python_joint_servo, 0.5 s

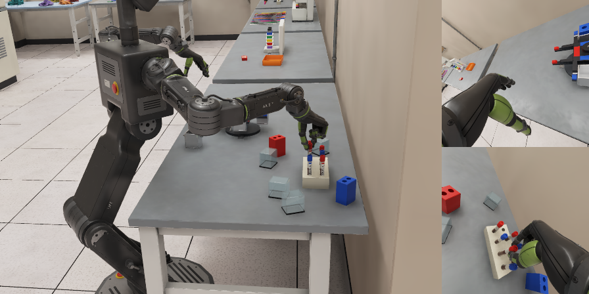R joints 120 104 -121 105 83 -54 0, 391 -513 977, 0 0 -100, 100 6 0, 3, tips 15 33 124, 16 58 125, 7 44 68, -10 40 60, -21 39 54. L joints 98 76 -92 132 64 -73 60, 421 273 1048, 0 0 -100, -100 0 0, 96, tips 15 12 123, 21 -106 124, 4 -106 125, -13 -107 122, -28 -104 102. Torso joints 453. Base. Camera -639 -1641 1606, 48 79 -38, 84 -54 -5
right.servo_j([2.101, 1.814, -2.108, 1.840, 1.452, -0.938, -0.001])
right.gripper.move(0.003)
right.move_thumb(0.015, 0.033, 0.124)
right.move_index(0.016, 0.058, 0.125)
right.move_middle(0.007, 0.044, 0.068)
right.move_ring(-0.010, 0.040, 0.060)
right.move_little(-0.021, 0.039, 0.054)
left.servo_j([1.714, 1.320, -1.598, 2.299, 1.123, -1.279, 1.049])
left.gripper.move(0.096)
left.move_thumb(0.015, 0.012, 0.123)
left.move_index(0.021, -0.106, 0.124)
left.move_middle(0.004, -0.106, 0.125)
left.move_ring(-0.013, -0.107, 0.122)
left.move_little(-0.028, -0.104, 0.102)
torso.move(0.453)
base.move(0.000, 0.000, 0.000)

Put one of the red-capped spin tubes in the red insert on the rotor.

right.servo_j([2.203, 1.714, -1.889, 1.930, 1.552, -1.242, 0.089])
right.gripper.move(0.000)
right.move_thumb(0.017, 0.045, 0.120)
right.move_index(0.018, 0.047, 0.121)
right.move_middle(0.007, 0.044, 0.063)
right.move_ring(-0.011, 0.041, 0.056)
right.move_little(-0.021, 0.041, 0.051)
left.servo_j([1.717, 1.320, -1.596, 2.298, 1.127, -1.281, 1.047])
torso.move(0.451)
